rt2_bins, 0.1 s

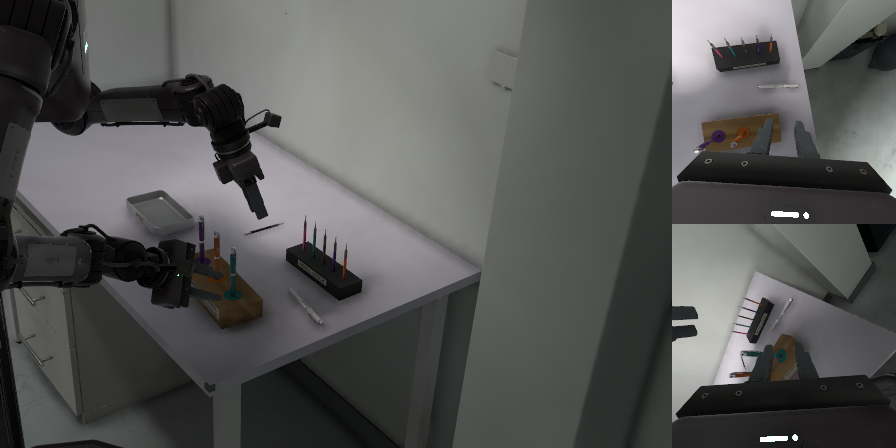R 327 -74 135, 75 36 -55, -19 -68 -71, 30. L 418 18 239, 34 -7 -94, 16 -98 13, 30. Base. Camera 204 -1386 998, 22 85 -48, 97 -22 6

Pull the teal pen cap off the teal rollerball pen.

0 124 137 123 106 107 137 185 124 130 124 121 138 164 191 128 128 128
